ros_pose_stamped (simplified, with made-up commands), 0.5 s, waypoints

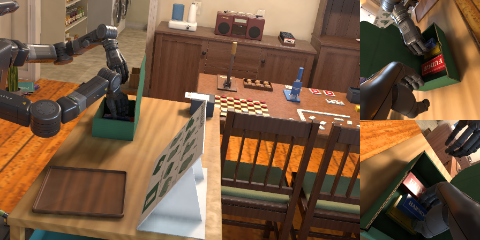R 561 83 61, 21 1 -98, -2 100 0, 27, tips 14 25 124, 21 68 125, 4 67 125, -12 67 121, -28 64 109. L 523 292 144, 23 8 -97, -35 94 0, 30, tips 15 -24 124, 21 -69 126, 4 -69 125, -12 -70 121, -27 -72 109. Base. Camera 772 -1620 779, 2 93 -38, 99 2 12
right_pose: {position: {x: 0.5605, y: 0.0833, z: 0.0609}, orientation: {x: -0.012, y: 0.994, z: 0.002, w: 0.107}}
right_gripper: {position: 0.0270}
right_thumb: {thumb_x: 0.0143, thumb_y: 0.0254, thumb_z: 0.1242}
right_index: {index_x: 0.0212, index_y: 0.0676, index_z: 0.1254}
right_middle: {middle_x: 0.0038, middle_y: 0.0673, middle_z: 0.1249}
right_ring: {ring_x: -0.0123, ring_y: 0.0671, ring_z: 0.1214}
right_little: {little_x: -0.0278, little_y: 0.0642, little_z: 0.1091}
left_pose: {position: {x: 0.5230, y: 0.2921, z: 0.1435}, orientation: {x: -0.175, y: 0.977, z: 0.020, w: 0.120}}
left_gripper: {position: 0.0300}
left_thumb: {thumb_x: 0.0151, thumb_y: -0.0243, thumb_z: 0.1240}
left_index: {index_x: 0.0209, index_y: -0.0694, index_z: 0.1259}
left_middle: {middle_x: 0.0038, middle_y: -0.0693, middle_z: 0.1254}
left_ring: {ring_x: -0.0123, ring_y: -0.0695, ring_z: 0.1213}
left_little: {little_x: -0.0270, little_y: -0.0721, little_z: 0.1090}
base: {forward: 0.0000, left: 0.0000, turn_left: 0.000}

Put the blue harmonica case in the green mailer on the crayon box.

right_pose: {position: {x: 0.5600, y: 0.0833, z: 0.0344}, orientation: {x: -0.012, y: 0.994, z: 0.002, w: 0.108}}
right_gripper: {position: 0.0122}
right_thumb: {thumb_x: 0.0141, thumb_y: 0.0368, thumb_z: 0.1212}
right_index: {index_x: 0.0210, index_y: 0.0622, index_z: 0.1239}
right_middle: {middle_x: 0.0041, middle_y: 0.0628, middle_z: 0.1240}
right_ring: {ring_x: -0.0123, ring_y: 0.0661, ring_z: 0.1214}
right_little: {little_x: -0.0278, little_y: 0.0641, little_z: 0.1091}
left_pose: {position: {x: 0.5228, y: 0.2923, z: 0.1437}, orientation: {x: -0.175, y: 0.977, z: 0.020, w: 0.120}}
left_gripper: {position: 0.0302}
left_thumb: {thumb_x: 0.0152, thumb_y: -0.0236, thumb_z: 0.1240}
left_index: {index_x: 0.0209, index_y: -0.0697, index_z: 0.1259}
left_middle: {middle_x: 0.0037, middle_y: -0.0696, middle_z: 0.1254}
left_little: {little_x: -0.0270, little_y: -0.0722, little_z: 0.1091}
